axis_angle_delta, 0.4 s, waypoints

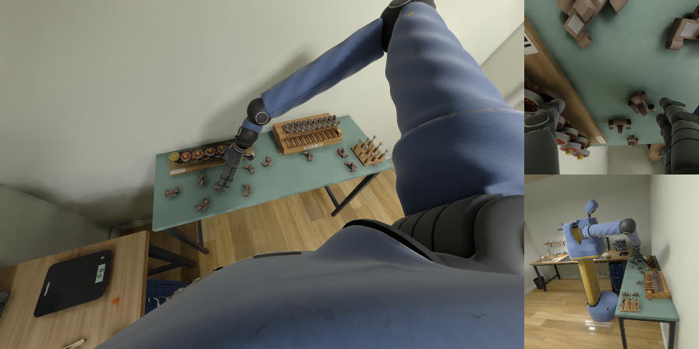R 621 25 842, 10 49 -87, -97 24 2, 152, tips 0 -91 177, 15 90 178, -15 89 178. Base. Head -16 57. Camera 123 -24 1532, 52 -15 -84, -27 -96 0

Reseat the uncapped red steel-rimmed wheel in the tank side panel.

position: 0.0 -0.3 -0.2; rotation: 0.17 0.98 -0.08 1.2; gripper: 15.2; thumb: 0.0 0.2 0.2; index: 0.0 0.0 -0.1; middle: 0.0 0.0 0.0
base: 0.0 0.0 0.0
